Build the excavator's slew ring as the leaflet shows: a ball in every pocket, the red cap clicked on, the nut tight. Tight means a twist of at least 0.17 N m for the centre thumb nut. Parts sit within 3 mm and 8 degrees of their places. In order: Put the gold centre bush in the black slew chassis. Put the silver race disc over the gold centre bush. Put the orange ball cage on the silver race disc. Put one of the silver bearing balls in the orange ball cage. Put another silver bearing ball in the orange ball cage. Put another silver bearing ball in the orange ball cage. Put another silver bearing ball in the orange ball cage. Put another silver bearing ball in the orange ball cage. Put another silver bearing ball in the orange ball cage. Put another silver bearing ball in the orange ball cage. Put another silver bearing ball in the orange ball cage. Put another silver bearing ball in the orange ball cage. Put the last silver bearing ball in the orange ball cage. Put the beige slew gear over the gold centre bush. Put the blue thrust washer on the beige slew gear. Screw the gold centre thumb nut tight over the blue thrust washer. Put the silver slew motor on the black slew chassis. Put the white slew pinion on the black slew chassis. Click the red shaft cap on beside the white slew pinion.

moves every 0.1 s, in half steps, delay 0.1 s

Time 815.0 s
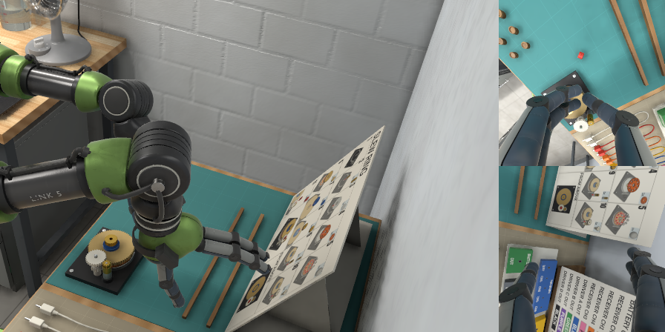C539 R505657378562578504578438505126t500425646i512574647m488574647e399619371 L470687437500600500552500415005t500512645i512489646m488489646e377627478

L518492514500548500500t500506500m500494500
L518496514500550500500
L521496514500550500500i500499500
L519500515500550500500
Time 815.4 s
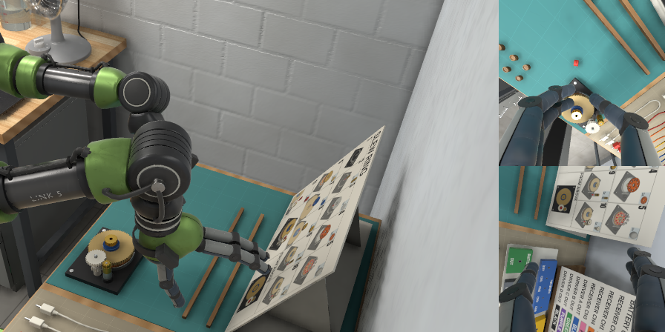C539 R505657378562578504578438505126t500425646i512574647m488574647e399619371 L473686439500600500527500404021t500520645i512482647m488481647e383628477

L518500514500550500500
L517506515500550500500
L515510513500550500500
L516514511500550500500
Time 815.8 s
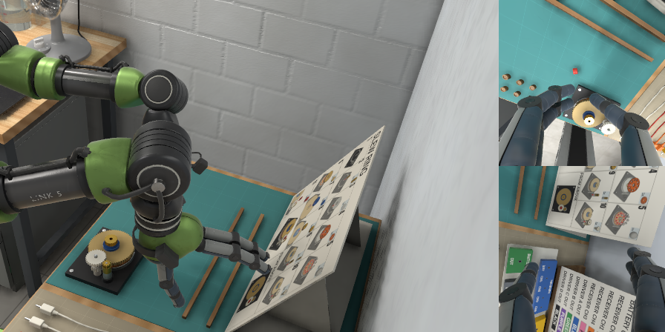C539 R505657378562578504578438505126t500425646i512574647m488574647e399619371 L476686442500600500499500400022t500520645i512481647m488481647e390628475

L512516509500550500500
L511518507500550500500
L508520507500548500500
L505522506500548500500
